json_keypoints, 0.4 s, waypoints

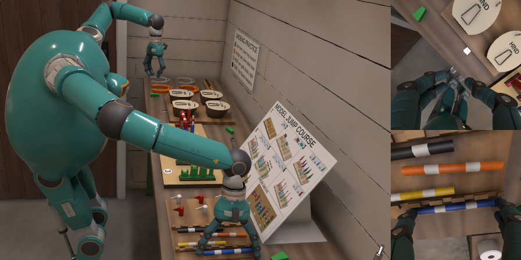R 457 -643 24, 0 -18 -98, 100 -7 1, 126, tips 0 -75 146, 12 74 147, -12 74 146. L 316 332 189, 1 0 -100, 70 -72 1, 28, tips 0 23 145, 12 -22 146, -12 -22 147. Base. Camera 203 -1318 685, 18 89 -42, 98 -16 9
{"right": {"points": [456.9, -620.9, 142.1, 384.1, -637.9, 23.2, 529.9, -647.8, 25.1], "thumb": [0.0, -74.9, 145.8], "index": [11.5, 74.2, 146.7], "middle": [-11.5, 73.9, 146.3]}, "left": {"points": [315.2, 332.4, 309.1, 333.1, 315.2, 189.3, 299.6, 349.5, 189.0], "thumb": [0.0, 23.3, 145.2], "index": [11.5, -21.8, 146.4], "middle": [-11.5, -21.6, 146.6]}, "base": [0.0, 0.0, 0.000]}

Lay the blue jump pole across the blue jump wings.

{"right": {"points": [457.0, -620.9, 142.4, 392.9, -638.5, 23.5, 521.3, -647.2, 25.3], "thumb": [0.0, -71.1, 146.0], "index": [11.5, 69.3, 147.2], "middle": [-11.5, 66.4, 146.5]}, "left": {"points": [315.3, 332.2, 308.8, 333.3, 315.0, 189.0, 299.6, 349.4, 188.7], "thumb": [0.0, 24.1, 145.2], "index": [11.5, -21.9, 146.4], "middle": [-11.5, -21.7, 146.5]}, "base": [0.1, 0.0, 0.000]}
